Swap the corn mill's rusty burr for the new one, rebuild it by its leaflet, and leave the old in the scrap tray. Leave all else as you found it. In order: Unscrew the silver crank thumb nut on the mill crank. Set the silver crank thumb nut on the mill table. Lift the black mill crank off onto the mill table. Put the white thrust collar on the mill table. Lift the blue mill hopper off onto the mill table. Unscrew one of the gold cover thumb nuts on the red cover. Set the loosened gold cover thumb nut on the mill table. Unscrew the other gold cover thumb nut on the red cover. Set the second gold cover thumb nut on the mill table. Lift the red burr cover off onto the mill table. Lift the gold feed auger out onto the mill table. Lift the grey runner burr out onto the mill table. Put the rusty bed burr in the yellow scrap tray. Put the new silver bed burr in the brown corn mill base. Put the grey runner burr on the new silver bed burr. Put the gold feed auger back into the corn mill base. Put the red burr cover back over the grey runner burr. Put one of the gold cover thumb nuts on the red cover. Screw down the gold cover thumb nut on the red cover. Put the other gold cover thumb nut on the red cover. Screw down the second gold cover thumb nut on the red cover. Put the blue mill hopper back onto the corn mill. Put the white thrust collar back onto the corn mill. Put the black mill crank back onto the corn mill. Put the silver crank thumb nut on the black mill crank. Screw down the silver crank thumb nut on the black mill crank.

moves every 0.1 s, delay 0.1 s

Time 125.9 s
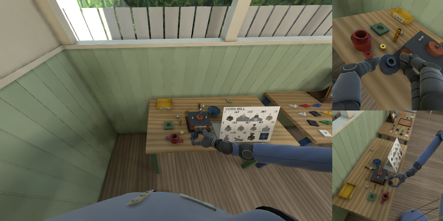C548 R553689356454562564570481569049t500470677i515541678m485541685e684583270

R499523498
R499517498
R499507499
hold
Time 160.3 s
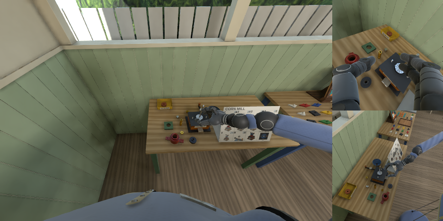C548 R559648371452560564569481570064t500456677i515542678m485542678e690572258

R486549469500501502500
R488552474500501502500
R491554479500501502500
R495552487e493524499
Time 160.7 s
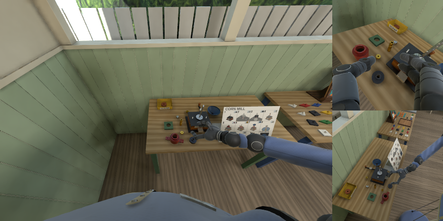C548 R554671359451559564570483569064t500456677i515542678m485542678e688583254

R497547493500500501500e493521502
R498538497e494517503
R499528498
R499514499
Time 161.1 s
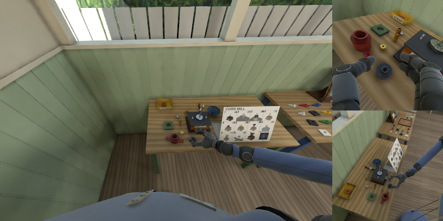C548 R553689357450559564571484569064t500456677i515542678m485542678e685593255

hold
hold
hold
R500507499
R500516498
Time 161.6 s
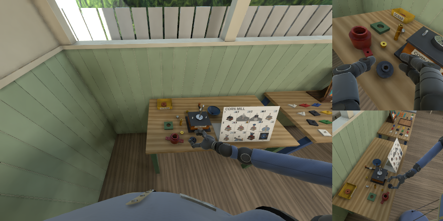C548 R553692357450559564571484569064t500456677i515542678m485542678e684595256

R499519498
R499515498
R500510499
R499506499
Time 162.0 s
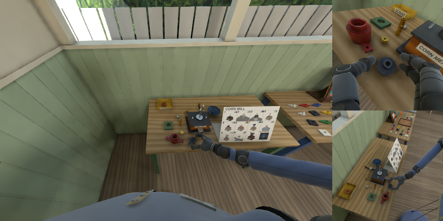C548 R553699357450559564571484569064t500456677i515542678m485542678e682599256

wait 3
R499499499
hold
hold
R500499499
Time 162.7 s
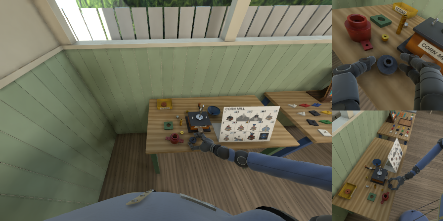C548 R553701357450559564571484569064t500456677i515542678m485542678e682600256

hold
R499499499
hold
Rt500512500m500488500
Rt500516500m500488503
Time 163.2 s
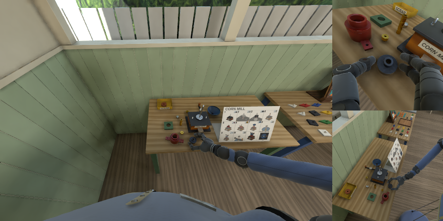C548 R554701356450559564571484569063t500456677i515542678m485542678e682600256

Rm500488503
Rt500515499m500489503
Rt500520497m500485501
Rt500525494m500483499
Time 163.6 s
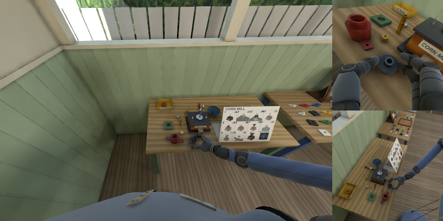C548 R553701356451559564571484569051t500467678i515542678m485539683e682600256

Rt500526491
Rt500525489
Rt500523489
hold
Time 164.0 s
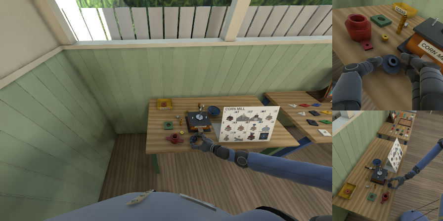C548 R554701356451559564571484569046t500475676i515542678m485546685e682600256

hold
hold
R500498500
R500495499
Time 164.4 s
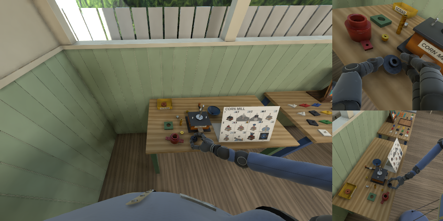C548 R554701356451559564571484569045t500478674i515542678m485549685e682600256

R499484499
R499471500e507483498
R499459500e510476497
R500450502e510473495
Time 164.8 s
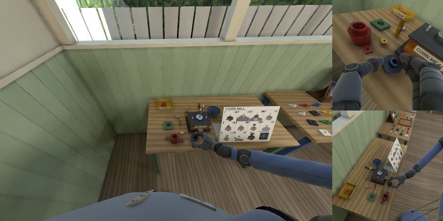C548 R554693356451559564571484569044t500479674i515542678m485549685e683597255

R500443505e511470494
R502439509500500499500e510469495
R503439515e509469499
R504440522501499499500e507471503
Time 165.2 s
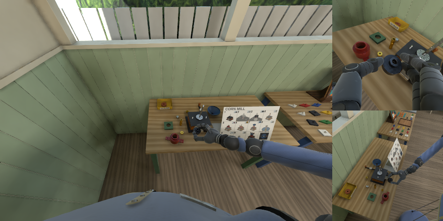C548 R555670359451559564571484569044t500479674i515542678m485549685e688585254

R506443528501499498500e505474507
R508446533e502476511
R509450540501499498500
R510456544
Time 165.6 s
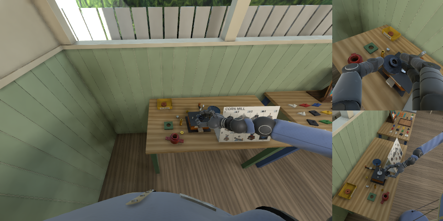C548 R557649370452559565570482569044t500479674i515542678m485549685e689574257

R511463548500500498500
R513469552
R513480553501500499500e492494526
R513491549501500499500
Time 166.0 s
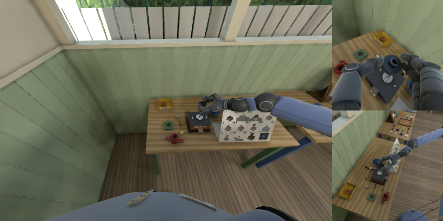C548 R564633393453560564569481569044t500479674i515542678m485549685e687570268

R509504535
R504513519
R501510507501501499500
hold
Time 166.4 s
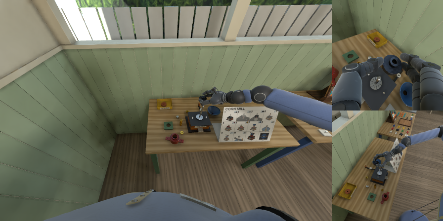C548 R567636407453561564569480570044t500479674i515542678m485549685e684571275

hold
hold
hold
hold
R500499489502500498500
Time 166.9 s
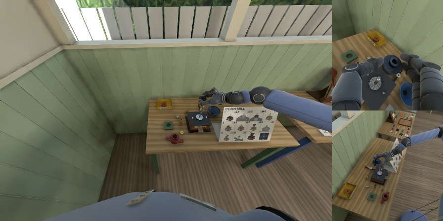C548 R567636407453560565569480569044t500479674i515542678m485549685e684571276

R500501477
R501502472503500498500
R501502474503500498500
R500504482502500498500
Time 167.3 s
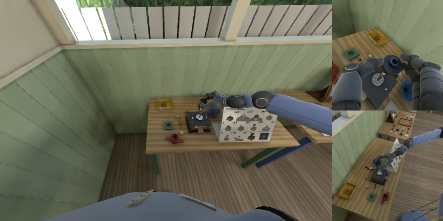C548 R568637400455560566569476568044t500479674i515542678m485549685e686571270

R499505491
R498507496
R499506498e501498498
R499502499e501497499
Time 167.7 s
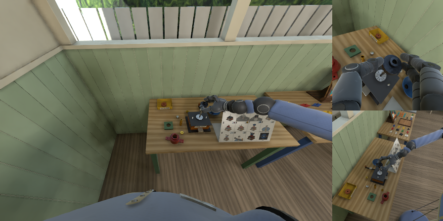C548 R568640395456559567569474568044t500479674i515542678m485549685e687572267

hold
hold
hold
R499505499
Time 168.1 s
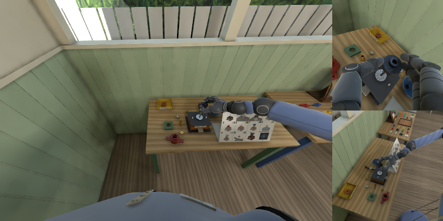C548 R568641395456559567569474568044t500479674i515542678m485549685e687571267

R499514499
R499522498
R499527499
R499532498
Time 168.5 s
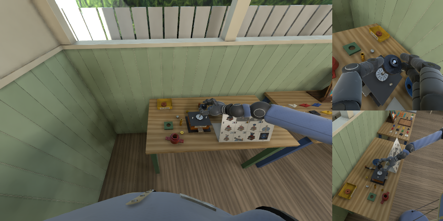C548 R568649395456559567569474568044t500479674i515542678m485549685e687574267

R499533498
R500535498e496514501
R500534498e496512502
R499528498
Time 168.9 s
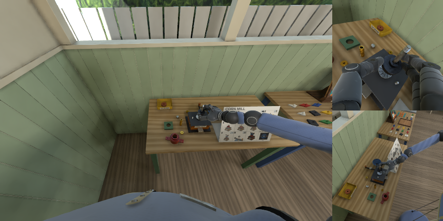C548 R568664395455559567568474568044t500479674i515542678m485550685e685581268

R499522498
R500517498
R500512498
R499505498
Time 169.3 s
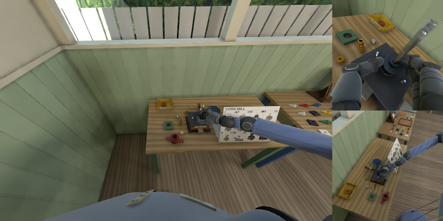C548 R568674395455559567568474568044t500479674i515542678m485550685e683586269

R499500498
hold
hold
R500498499t500496501m500485499
R501497500t500499500m500499500
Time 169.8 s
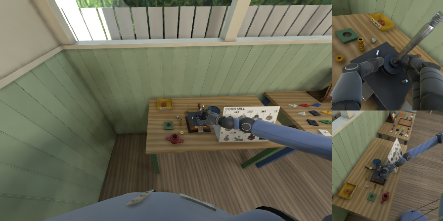C548 R568675395456559567568474568044t500479674i515542678m485550685e683587269

R503496501t500501500m500501500
R503494502m500501500
R502485502
R503474500m500499500
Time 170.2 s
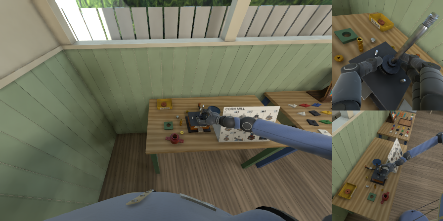C548 R569674396456559567568474568049t500475675i515542678m485550685e683586269

R510473491t500504498m500497499
R518477481t500490501i500502500m500509497
R526485471t500479502m500516496e516476464
R526491464499498499500t500479502i500501500m500517495e514475463
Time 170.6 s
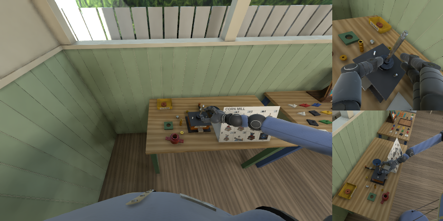C548 R575664391456559568569474568052t500473675i515543678m485553683e687580262

R508494460494492495500m500511496
R486495460489485491500t500494500m500504497
R464497469485479488500m500500498
R453499479483476485500m500497499
